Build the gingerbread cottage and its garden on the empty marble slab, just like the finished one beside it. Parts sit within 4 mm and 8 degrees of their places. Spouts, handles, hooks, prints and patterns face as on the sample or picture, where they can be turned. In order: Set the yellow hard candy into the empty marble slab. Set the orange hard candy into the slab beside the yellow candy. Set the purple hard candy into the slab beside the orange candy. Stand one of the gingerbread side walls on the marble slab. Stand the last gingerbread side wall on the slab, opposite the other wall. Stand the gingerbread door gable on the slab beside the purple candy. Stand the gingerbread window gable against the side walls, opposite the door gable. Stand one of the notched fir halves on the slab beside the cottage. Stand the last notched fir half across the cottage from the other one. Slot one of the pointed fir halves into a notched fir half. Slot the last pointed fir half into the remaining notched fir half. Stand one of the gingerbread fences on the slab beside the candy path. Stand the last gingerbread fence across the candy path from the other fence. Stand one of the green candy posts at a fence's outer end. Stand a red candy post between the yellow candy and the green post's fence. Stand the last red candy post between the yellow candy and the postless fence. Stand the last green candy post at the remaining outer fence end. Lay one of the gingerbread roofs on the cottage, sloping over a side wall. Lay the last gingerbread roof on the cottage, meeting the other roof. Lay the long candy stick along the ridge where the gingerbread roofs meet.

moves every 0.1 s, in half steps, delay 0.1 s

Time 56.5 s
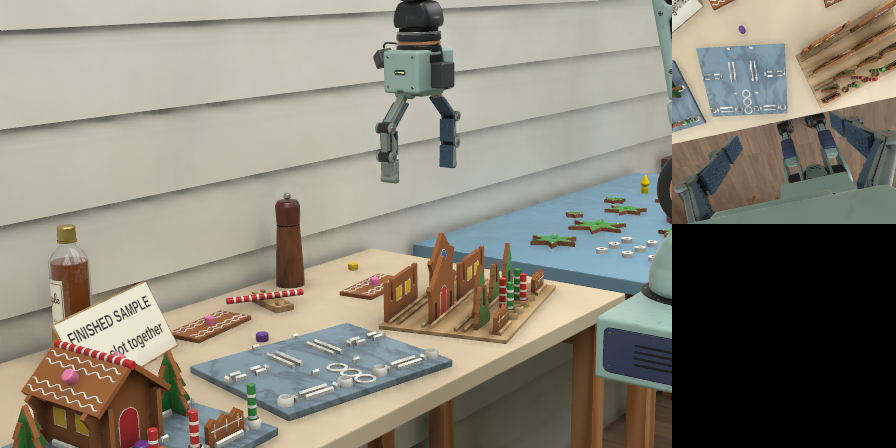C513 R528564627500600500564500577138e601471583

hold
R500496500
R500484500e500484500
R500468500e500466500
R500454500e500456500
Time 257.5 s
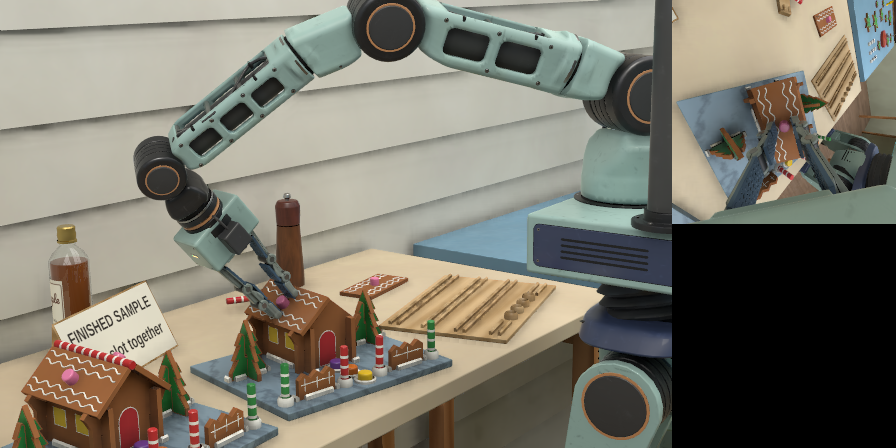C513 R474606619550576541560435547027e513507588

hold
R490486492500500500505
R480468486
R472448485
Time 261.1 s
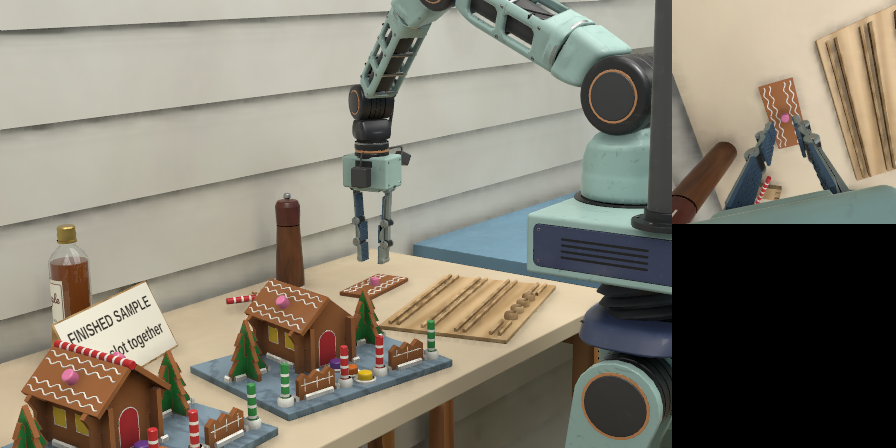C513 R515617727500600500584500446032e543493663

hold
hold
R500514500
R501532498
R501544498
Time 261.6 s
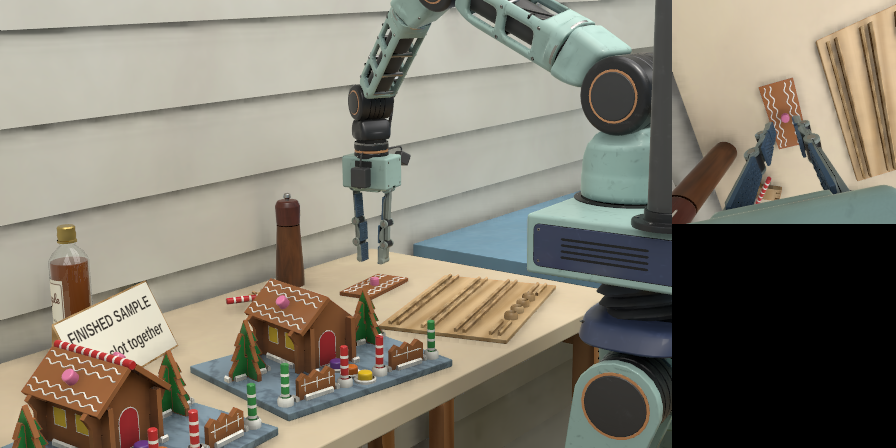C513 R515618727500600500584500446032e543494664

R503546499
R502534501
R500518500
R498506499
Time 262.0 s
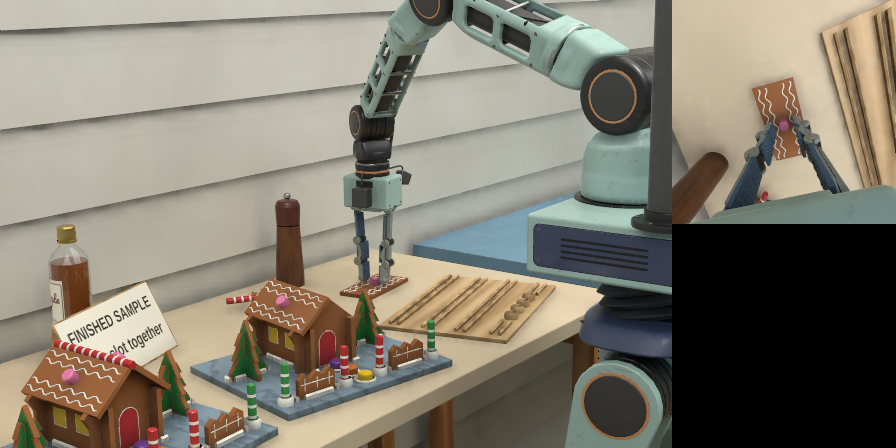C513 R515627727500600500584500446032e541499666

hold
R500500500
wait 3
R500500500500500500480
hold
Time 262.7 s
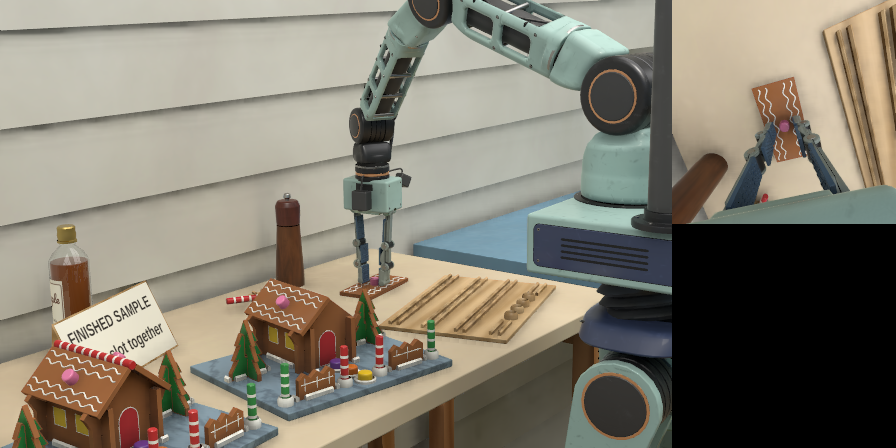C513 R515627727500600500584500446032e541500666

hold
hold
hold
hold
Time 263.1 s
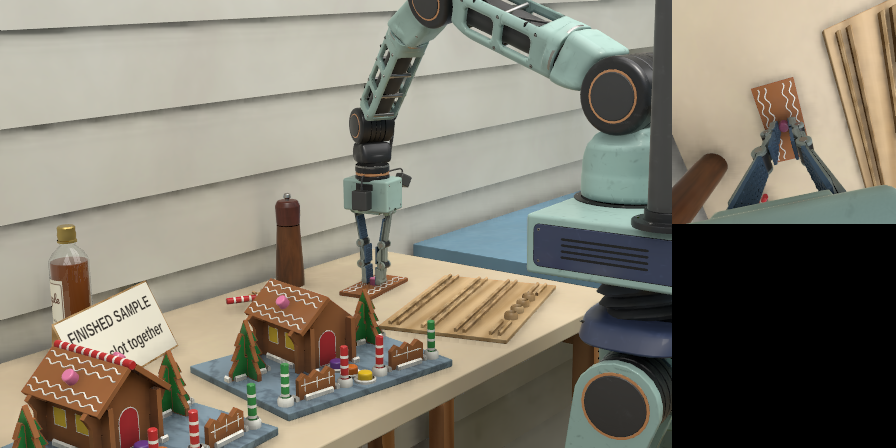C513 R515627727500600500584500446016e541500666

hold
hold
R500482500
R500460500500498500500
R500432496499492504500
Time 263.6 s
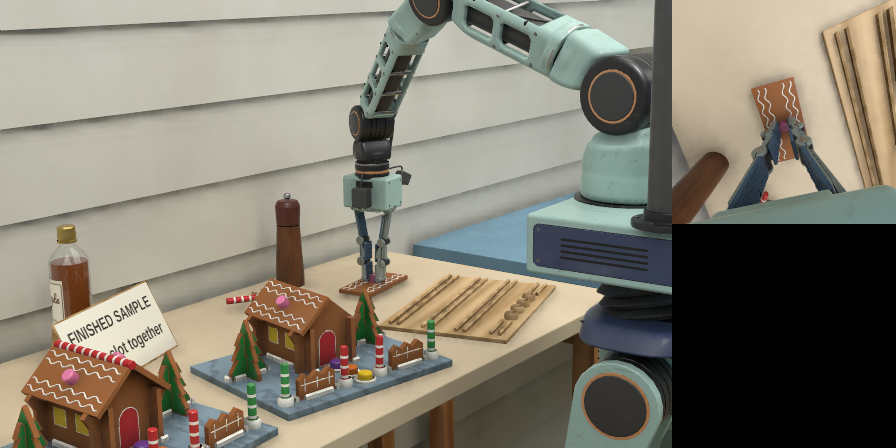C513 R515625727500600500584500446015e541499666

R497416486495484507500
R494412476491476512500
R492418465490470513500
R489432451490468515500
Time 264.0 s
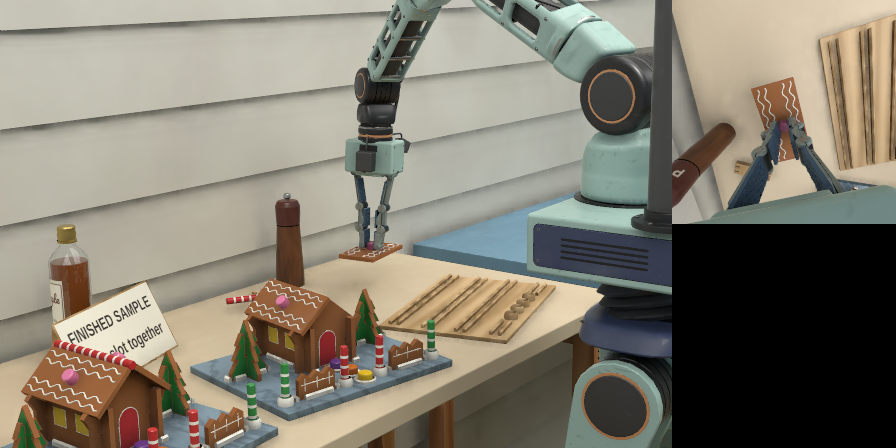C513 R514607723493600496591505458015e547487663

R486442437490466515500
R482454424491466518500
R480466413493468519500
R477476403493470519500
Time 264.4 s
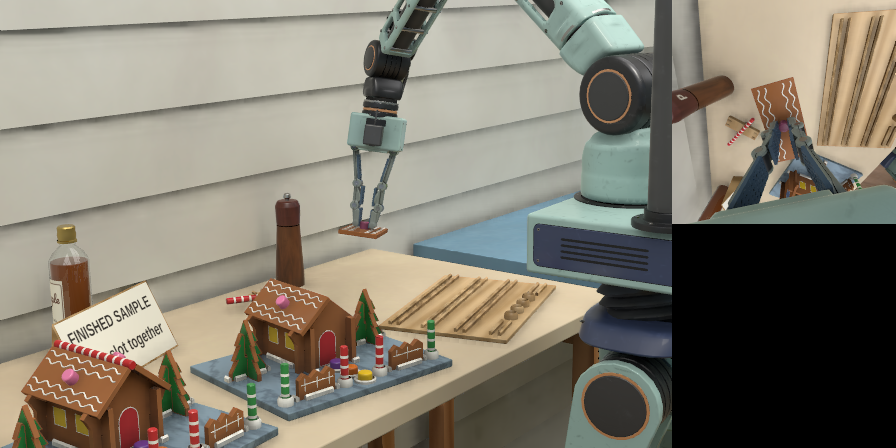C513 R510596709483598488597515481015e557474658

R474484396495468519500
R476490394495470519500
R477490393497470520500
R475490392497470520500
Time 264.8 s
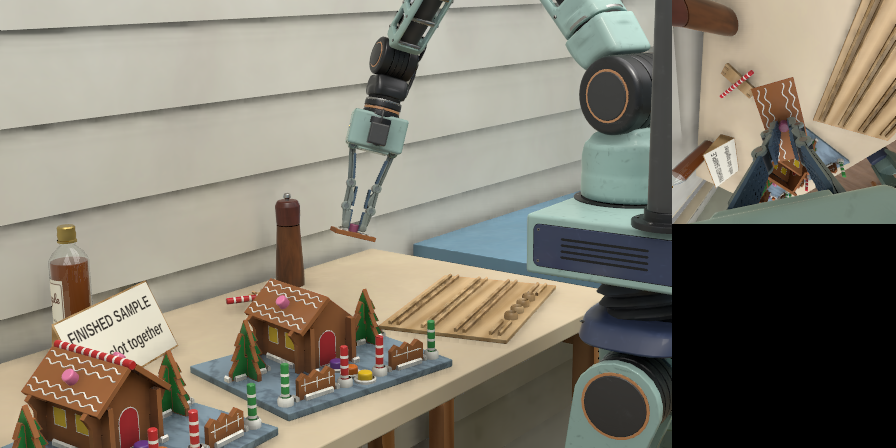C513 R505593686473594480596528503015e563466653

R475490394497472520500
R476490394498472523500
R476490394500472523500
R476490394500472523500
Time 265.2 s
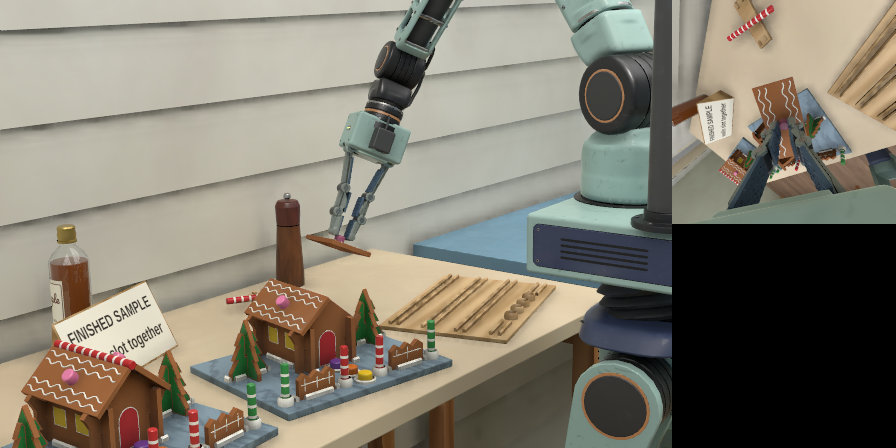C513 R500591663463589472587543523015e569461649

R476492396500474523500
R479504404501474526500
R482518418501474526500
R485538445501476524500
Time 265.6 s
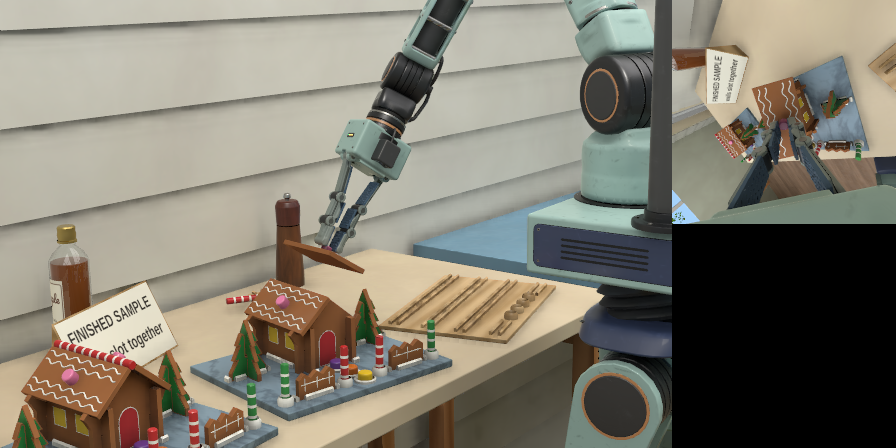C513 R495591641454582465572557540015e574460651

R491550469501482520500
R494540487500490511500
R500524496
R501512498
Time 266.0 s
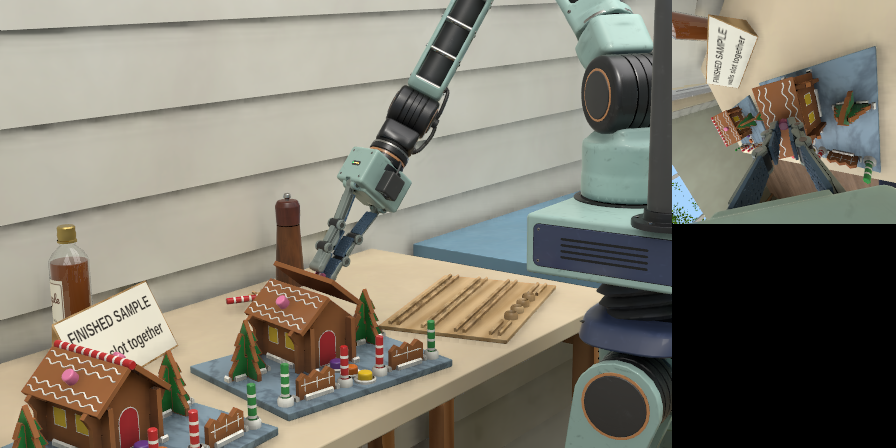C513 R493599635450577460560564548015e576472667

R500506500
hold
hold
hold
R501508503501504503500
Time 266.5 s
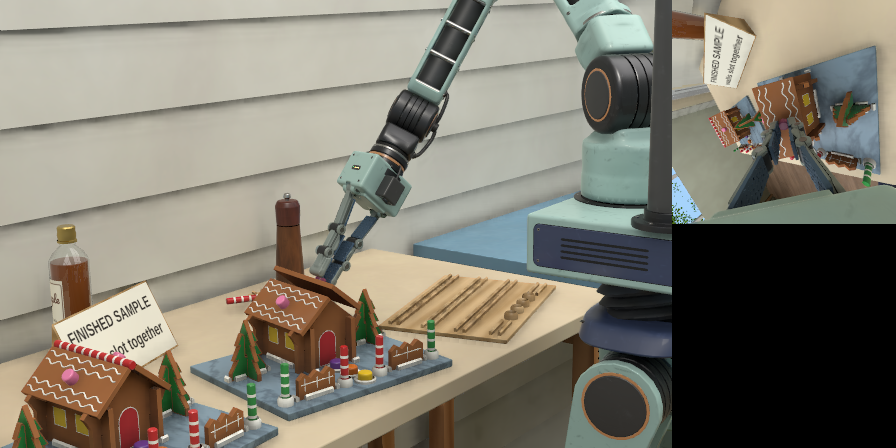C513 R493601634450577460560564548015e576473668

R501516503503508503500
R504516501504506501500
R502512501
R500512500
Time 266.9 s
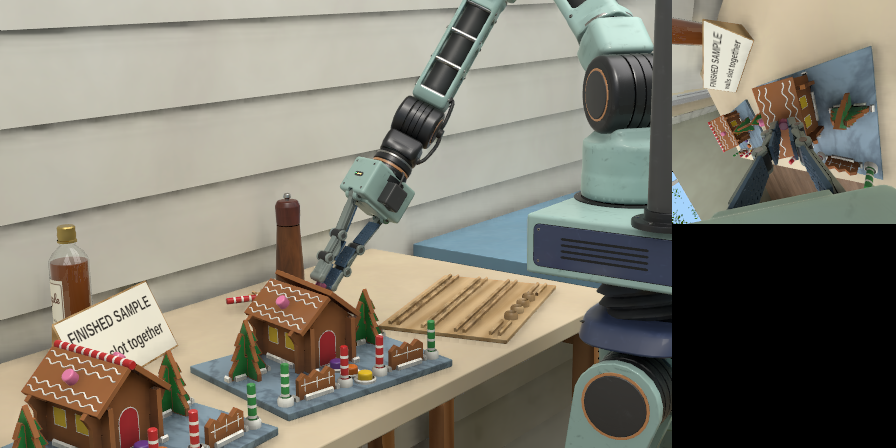C513 R494603635448577464561564547015e580478673

R500512500
R500512500
R498516499
hold
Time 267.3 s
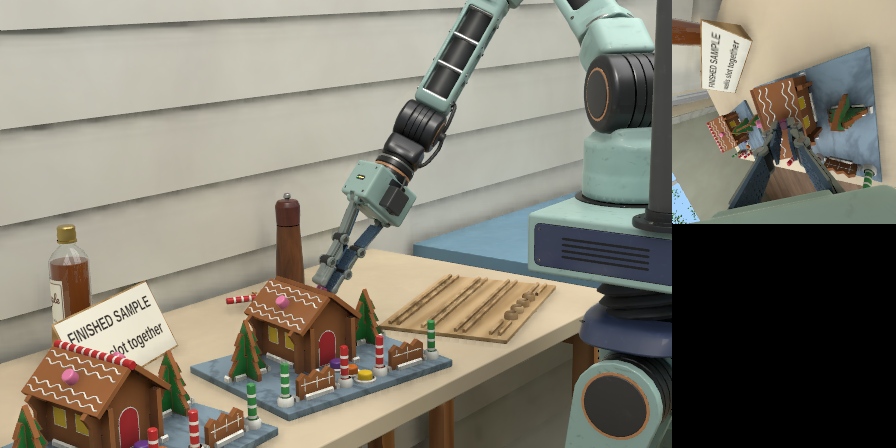C513 R494605635447577464561564547012e580480675

hold
R498510499
R500504500
R498502499
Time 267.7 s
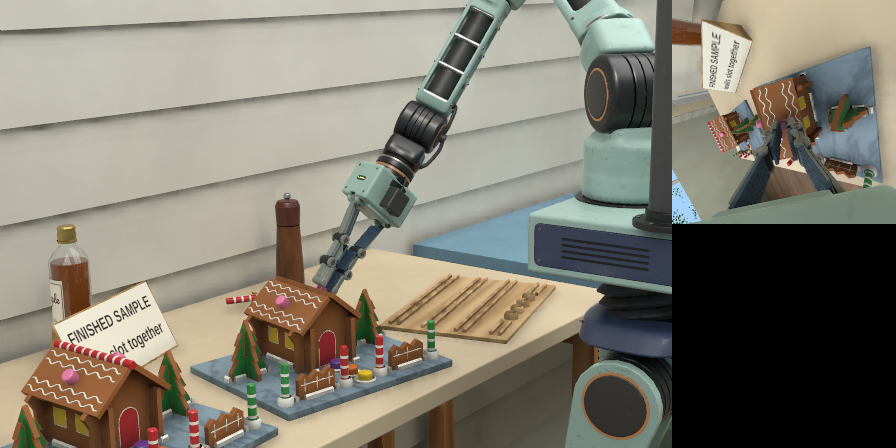C513 R494605635447577464561564547012e581480675

R499500497
hold
hold
R500500500500500500520
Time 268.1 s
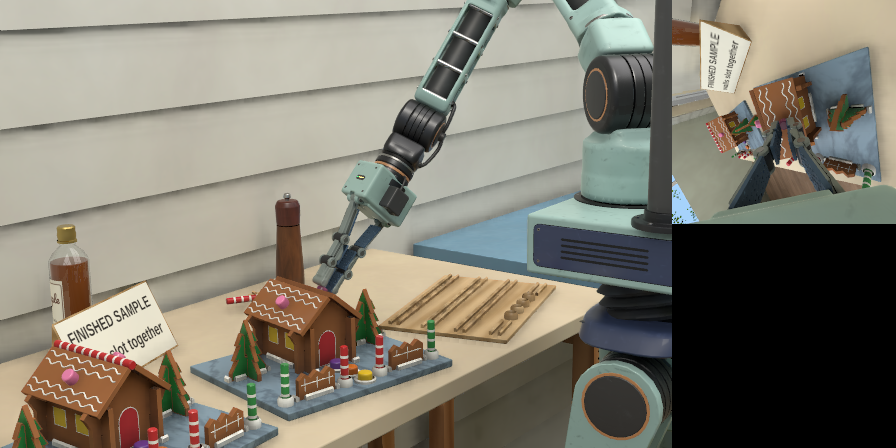C513 R494605635448577464561563547012e580479674

hold
hold
hold
hold
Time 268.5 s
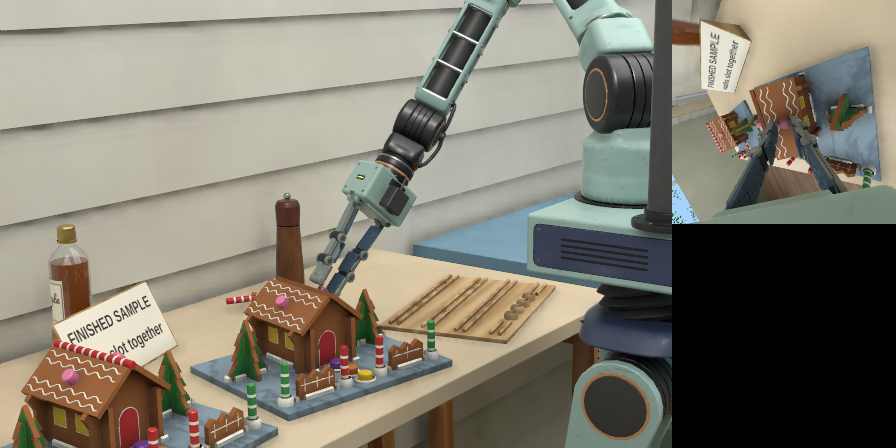C513 R494605635448577464561563547032e580479674

hold
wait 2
R510486506500500500494
R520470514e507452460
R530450527507492498500e501422425
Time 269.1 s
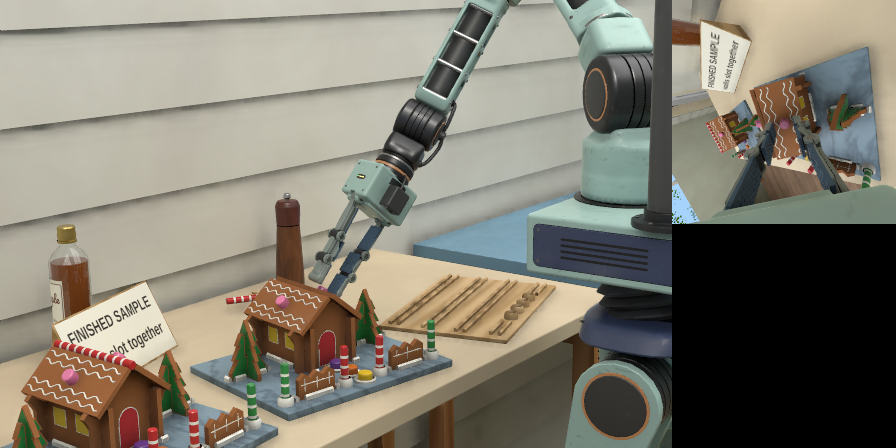C513 R495604636448577464562563547032e581478673

R535440537516484498500e500410401
R531440546523478496500
R520444553526474495500
R505452560526472495500
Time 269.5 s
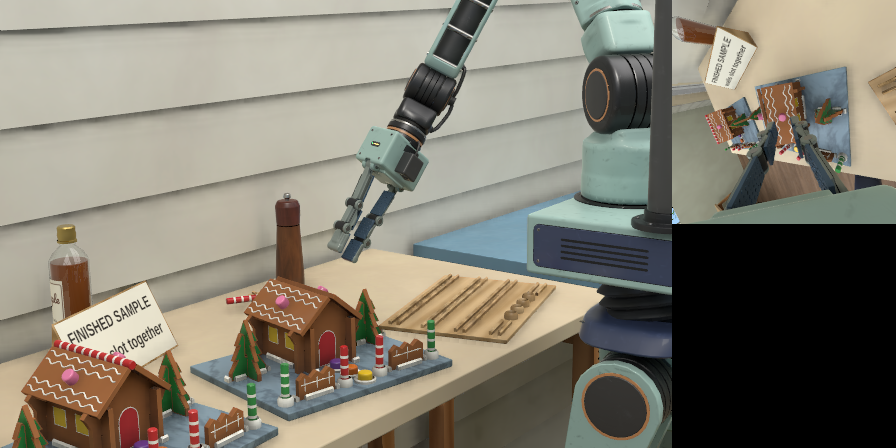C513 R502591643452581467557557559026e581461655

R492462565524472494500
R479474571523470492500
R467482575523470492500
R451494577522472493500
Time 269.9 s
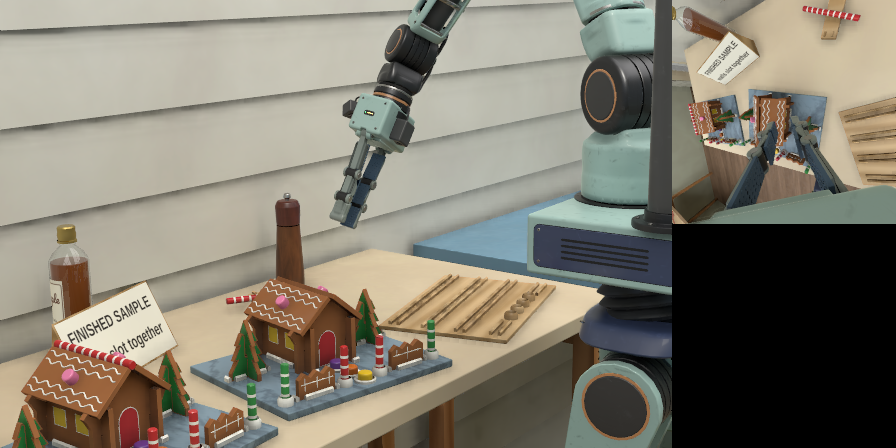C513 R501582657462589473544543579026e578456645

R439502581522470493500
R432508581520470493500
R430512582520472493500
R433518579520472493500
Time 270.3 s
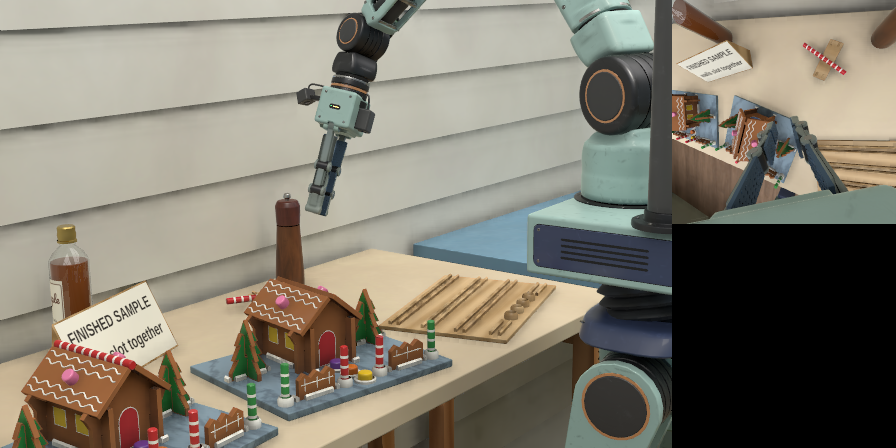C513 R488582675473594479526528592026e566463651

R434524575520470493500
R440534567518468492500
R448544562517468489500
R456554552517470489500
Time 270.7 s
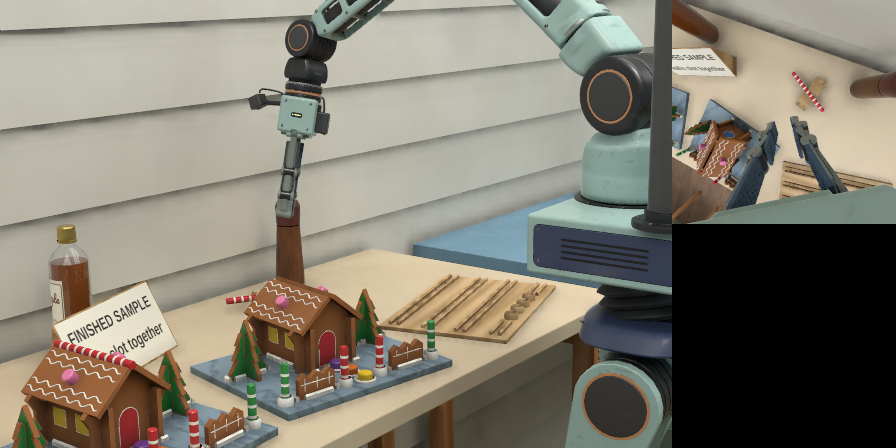C513 R474587691483598487505514599026e551478657

R464564542514470491500
R473576532514468491500
R479584526513468488500
R485580516511474489500
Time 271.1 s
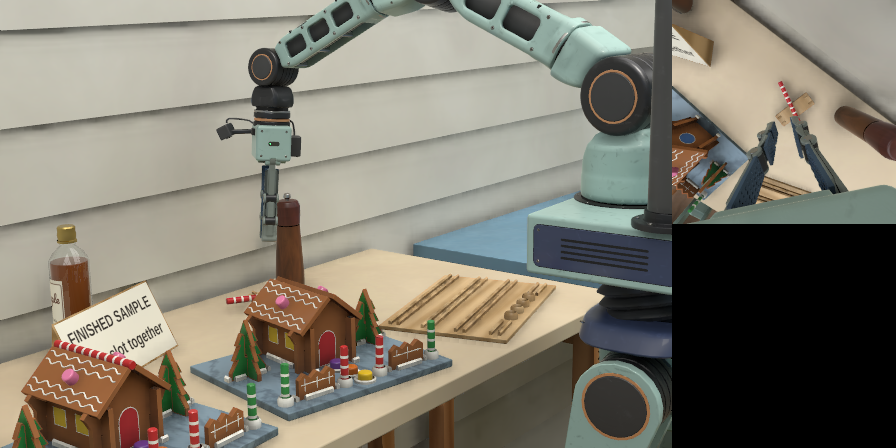C513 R467601701495600495482504598026e538496660

R492570510509480493500
R498546506505490498500
R500524500
R500510500
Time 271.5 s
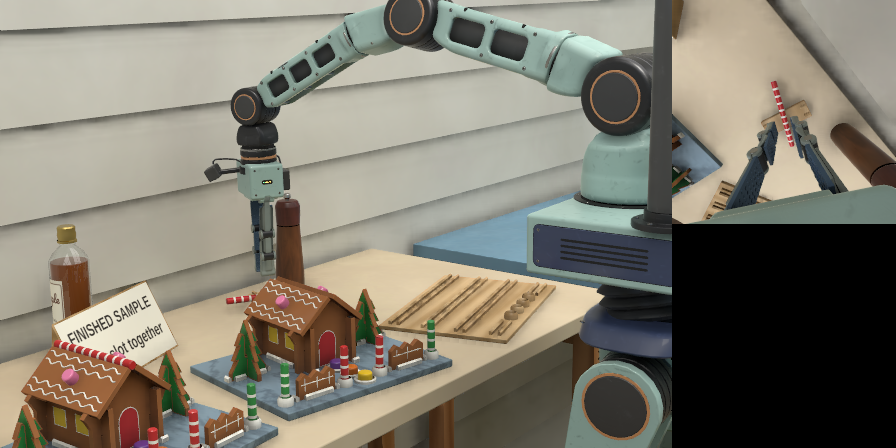C513 R465616703502600500467500594026e531510660

R500506500
hold
hold
hold
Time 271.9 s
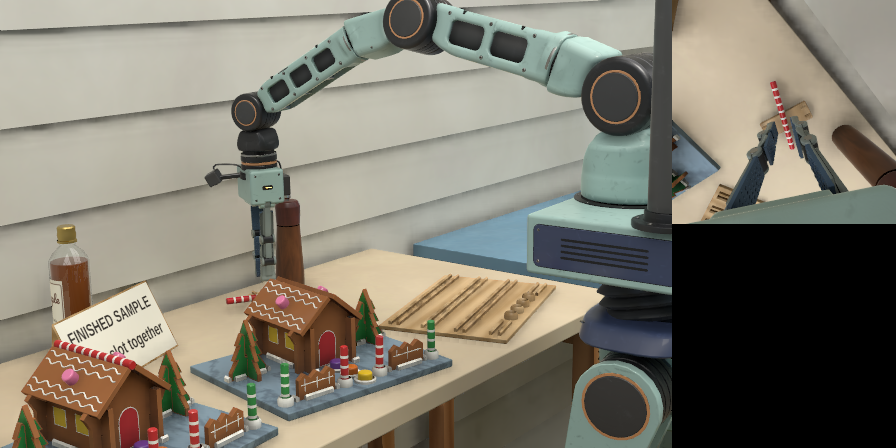C513 R465617703501600500467500595026e531510660

R498514499
R498528499499500502500
R498538499
R500538500
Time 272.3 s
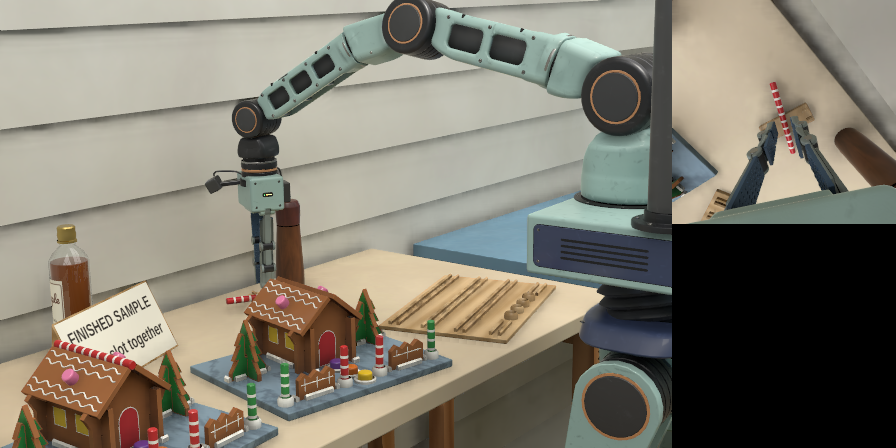C513 R464621703500600500467500595026e531512661

R501530498
R498516499
R500506500
hold
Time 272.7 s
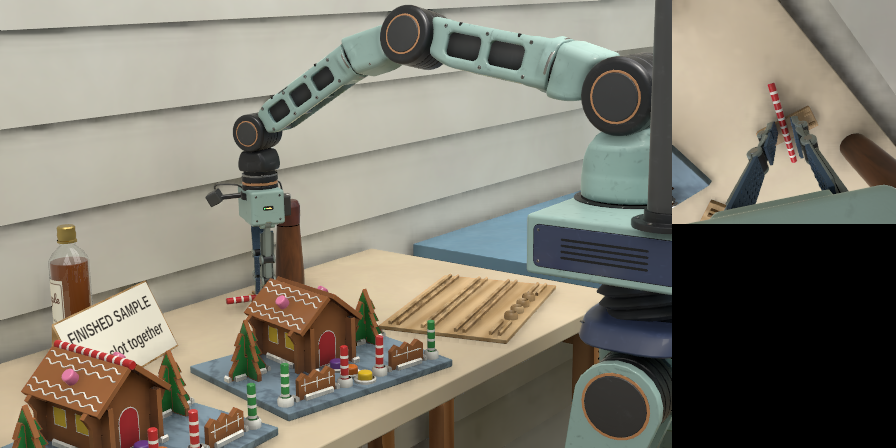C513 R464626703500600500467500595026e530516661

hold
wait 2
R500500500500498500483
hold
hold
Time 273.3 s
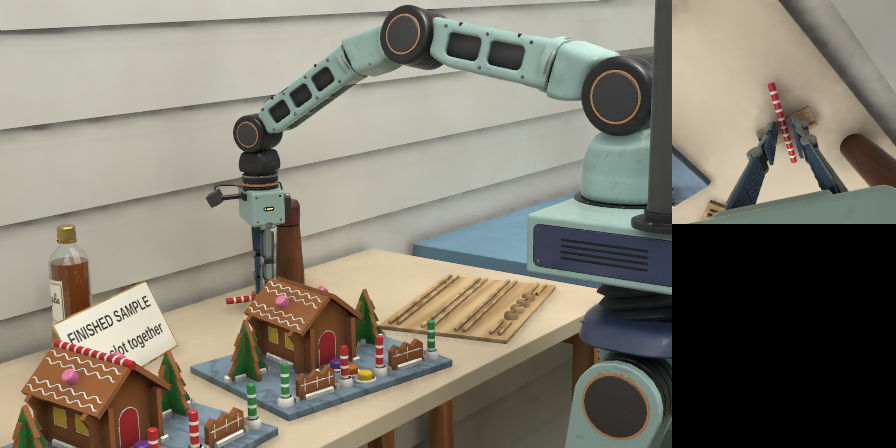C513 R464627703500600500467500594023e530516661

hold
hold
hold
R500482500
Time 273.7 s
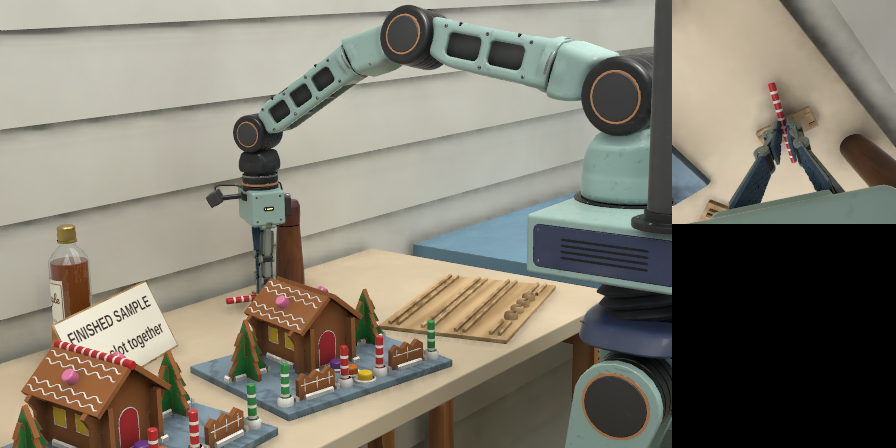C513 R464627703500600500467500594011e530516661

R501462498500502500500
R500436496502510501500
R502418490500518500500
R503410480500526500500
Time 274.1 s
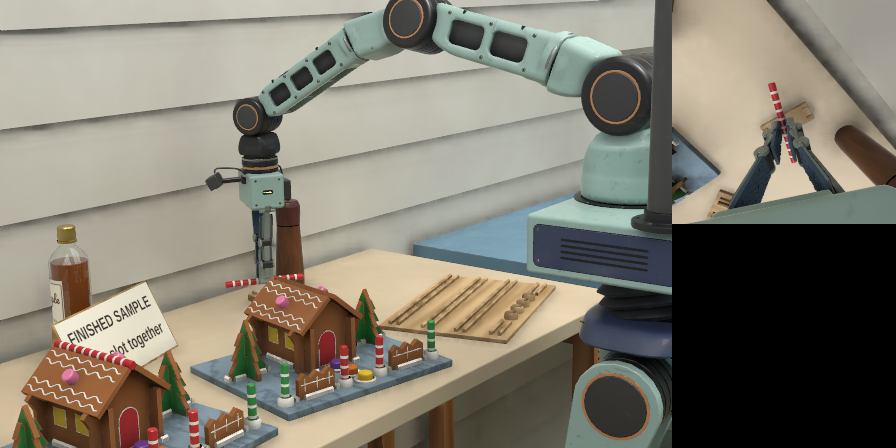C513 R464617703500600501471499596011e531510660

R507418471500532500500
R510426459498536499500
R513436449498536499500
R516448437499536497500
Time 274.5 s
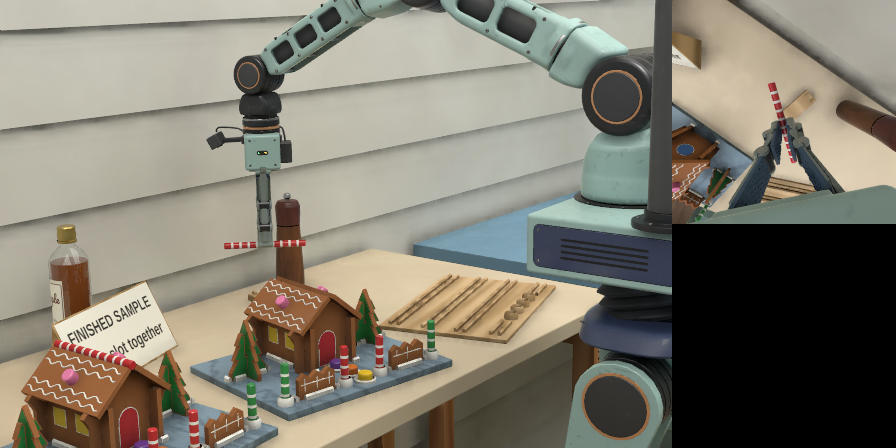C513 R466599695499600500496500600011e534494655

R519456428499536497500
R522468416500536500500
R523478408500536500500
R525486402499534497500
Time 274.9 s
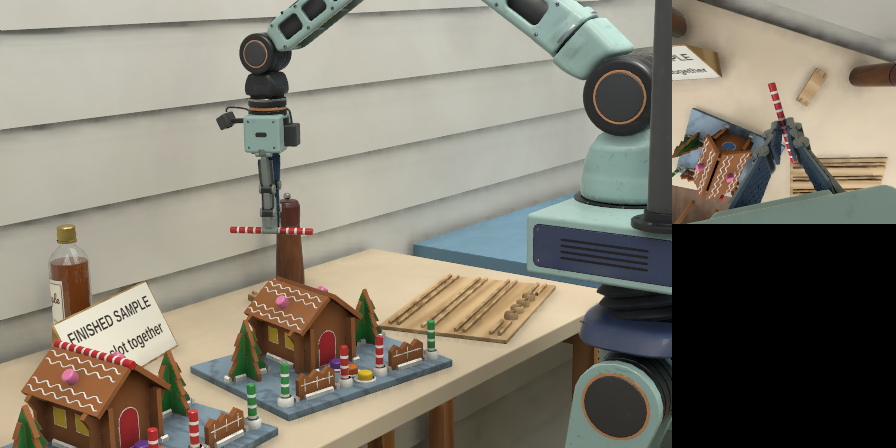C513 R471591679499600501523499597011e538479644

R524492398499534497500
R526494399500534500500
R527494397498534499500
R526494399498534499500
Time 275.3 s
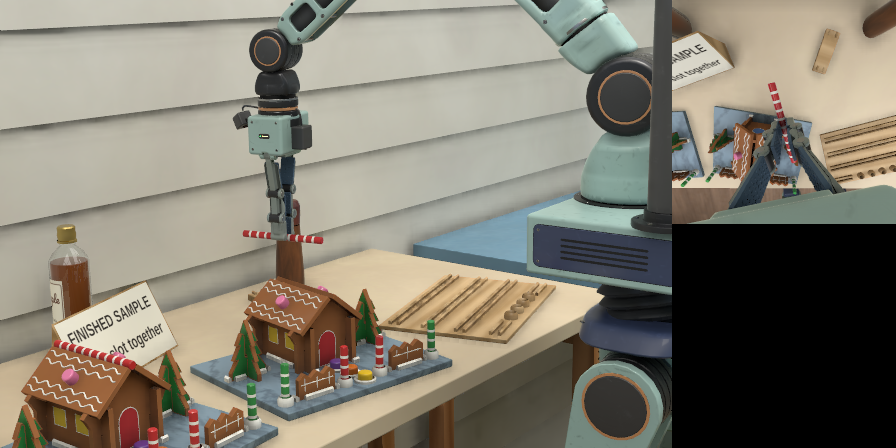C513 R476589656499600501548499588011e542468631

R526496399499534497500
R526498401499534497500
R523504406500534500500
R517522434500530500500
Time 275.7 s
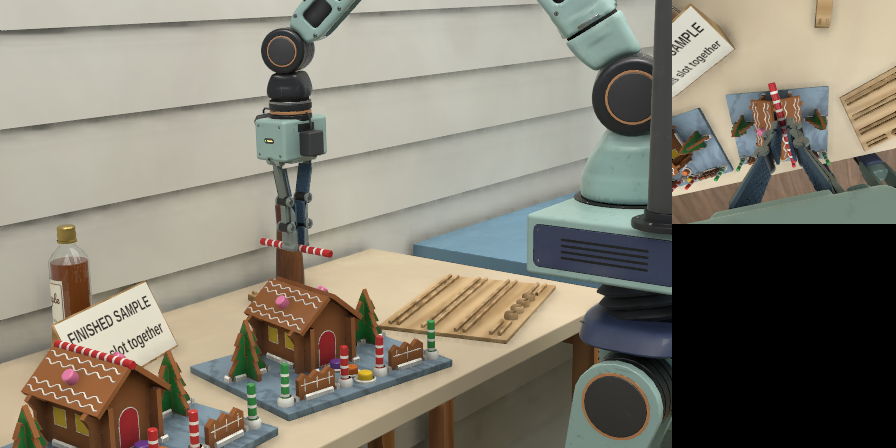C513 R482588635500600501569499573011e546462619

R511538461498524499500
R503536482
R500522494
R501510498500500500500
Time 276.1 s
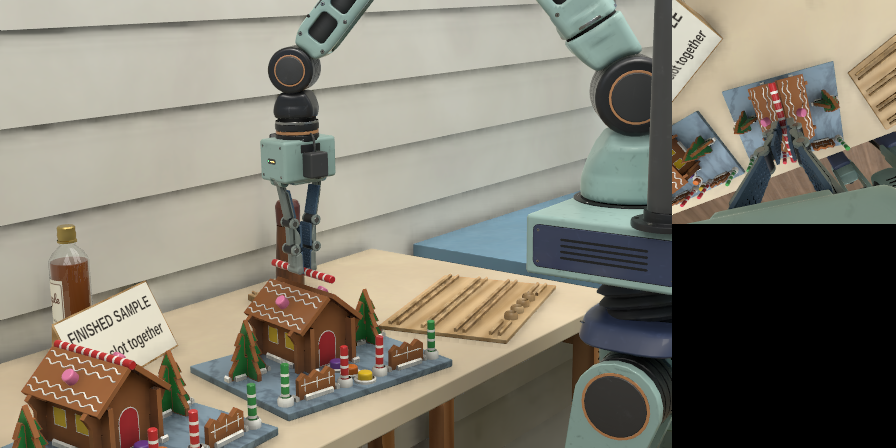C513 R483595627500600500578500562010e544462614

hold
R500502500
hold
hold
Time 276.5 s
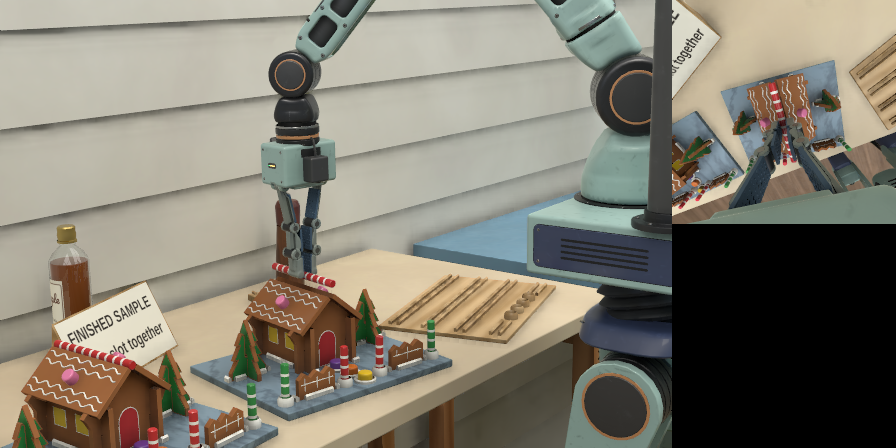C513 R484596627500600500578499562010e543463614

hold
R499506502
R499514504
R497516503
R497514501
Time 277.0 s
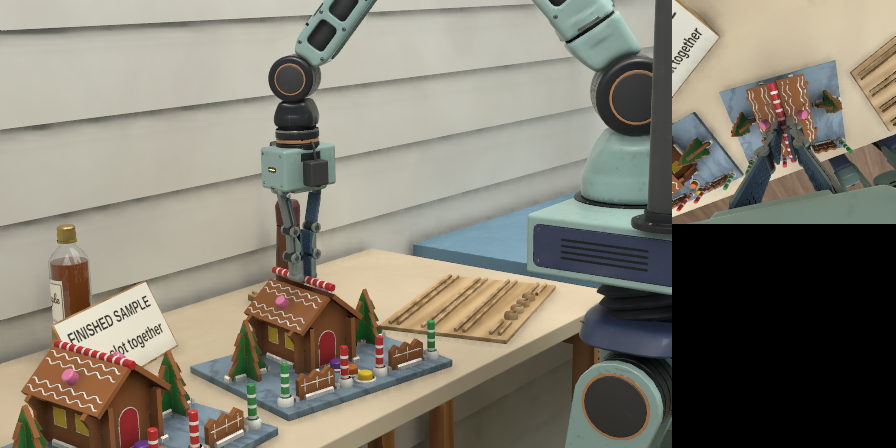C513 R483598627500600500578499562010e542464614

R500510500
R502506501
hold
hold
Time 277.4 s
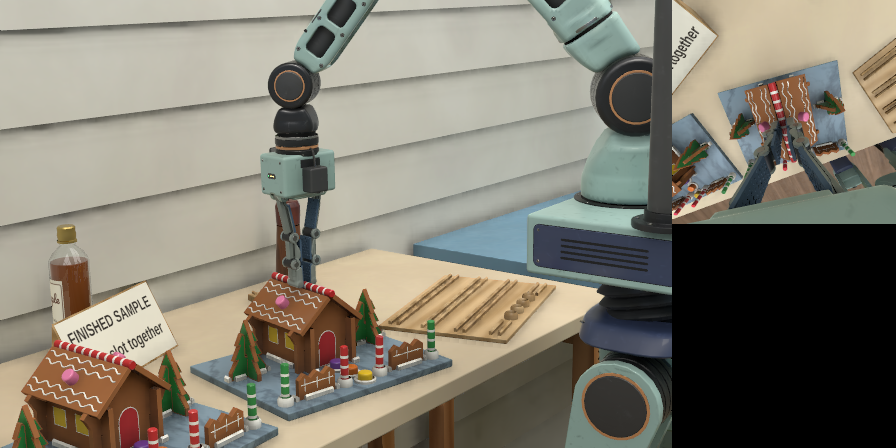C513 R483600627500600500578499562010e541465614

hold
R500500500499502502511
hold
R500500500500500500500
hold
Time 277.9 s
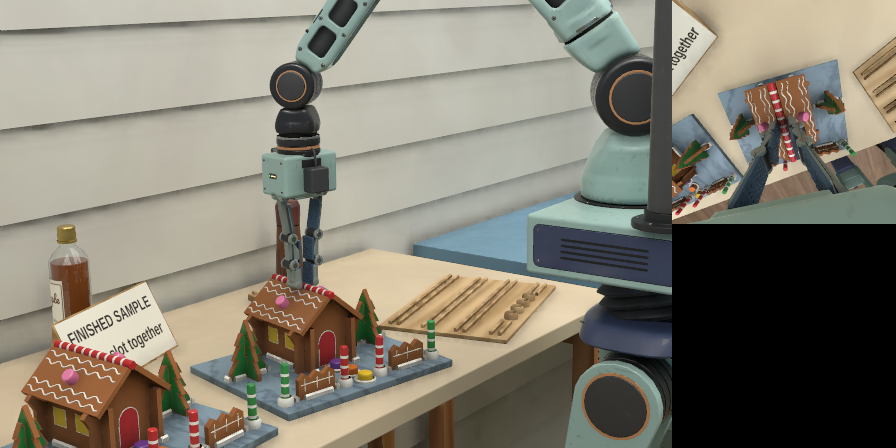C513 R483600627500600500579500562022e541465614

hold
hold
R500482500500500500540
R501458498500500500540
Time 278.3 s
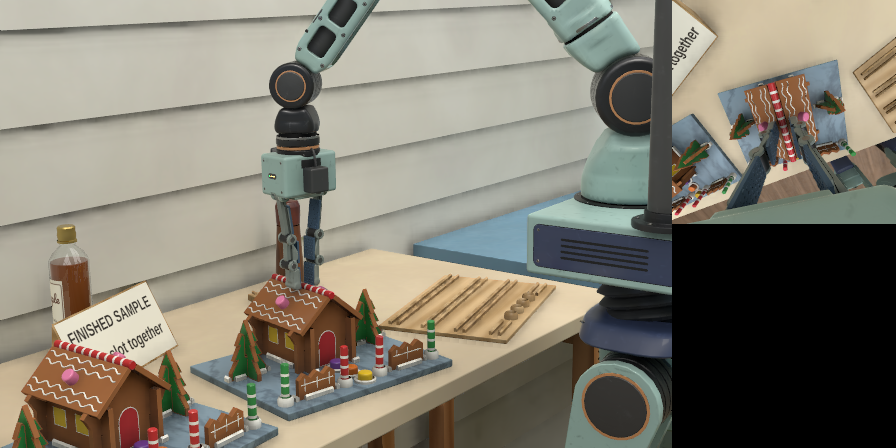C513 R483600627500600500579500562021e541465614

R506430496500500500540
R513414490500500500540
R531410476500500500540
R547418460501500498540
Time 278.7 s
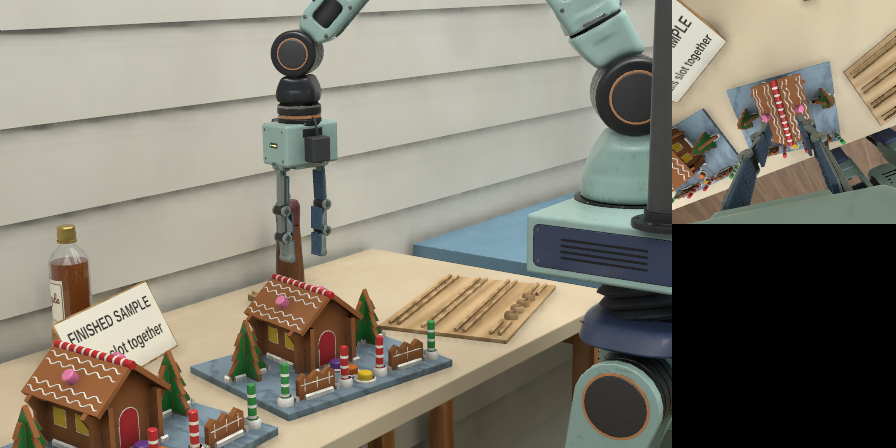C513 R485586626499600500579500562052e550458613

R565438448501500498540
R574460441501500498540
R568476445500500500540
R557486451498500499529
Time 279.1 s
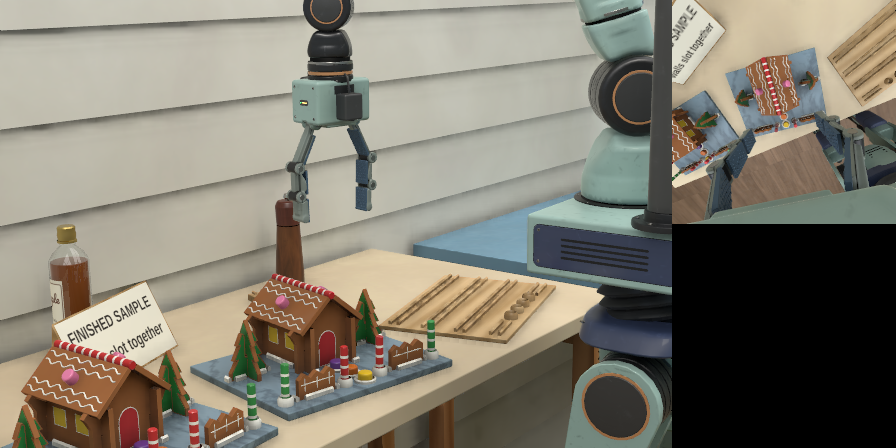C513 R498572616499600501579500562109e568449607

R538494469499500497500
R518498486
R507498494
hold
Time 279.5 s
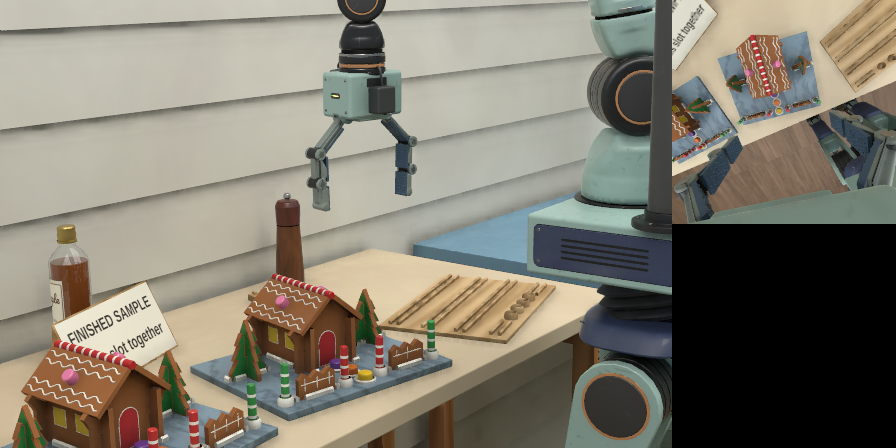C513 R506570608499600501579500562138e577446605

hold
hold
hold
hold
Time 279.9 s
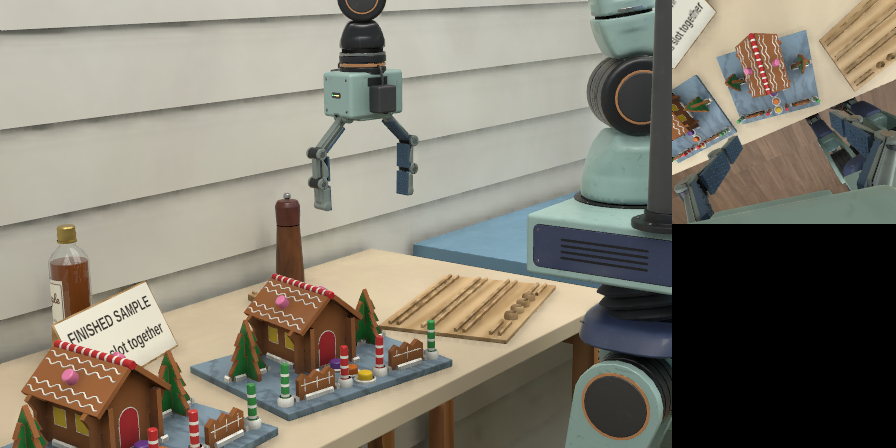C513 R507570608500600500579500562138e577446605

hold
hold
hold
hold
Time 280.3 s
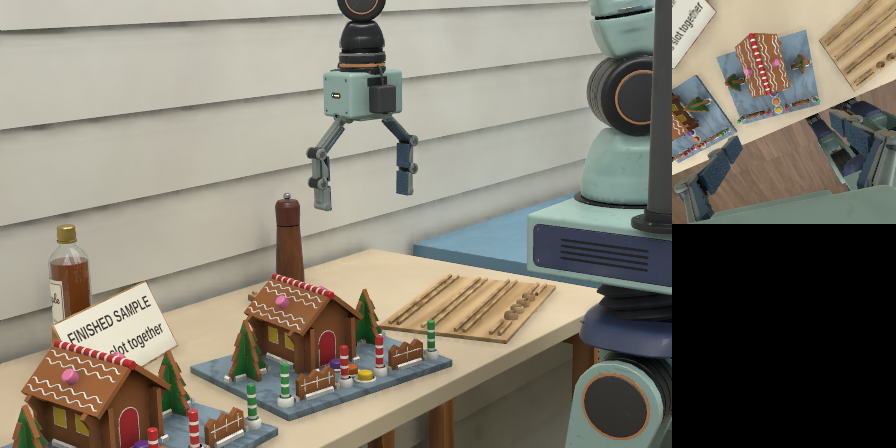C513 R507570608500600500579500562138e577446605

hold
hold
hold
hold
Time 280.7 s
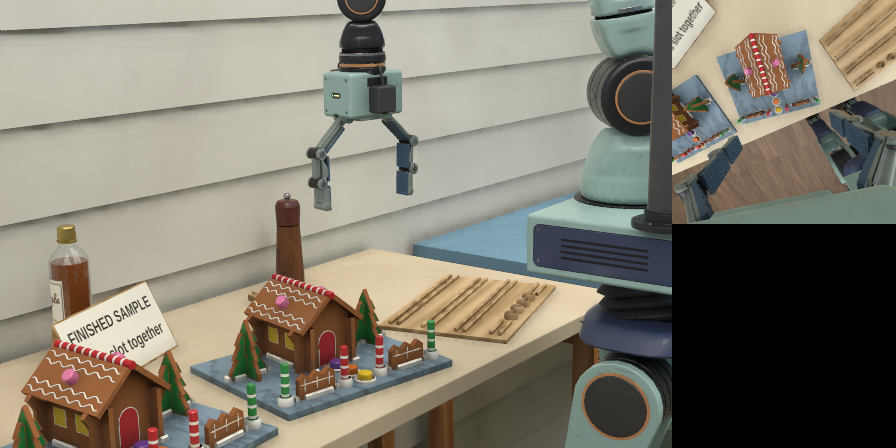C513 R507570608500600500579500562138e577446605

done
